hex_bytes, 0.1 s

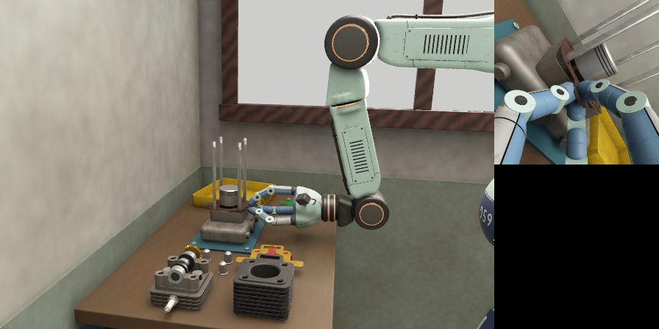R 20 341 954, -98 6 18, 13 -49 86, 0, tips 0 -7 146, 7 4 147, -6 3 146. Base. Camera 411, 0 25 97, 100 -1 0

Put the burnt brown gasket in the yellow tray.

8208118067D9846806FFF800800800800800800800800800800800800
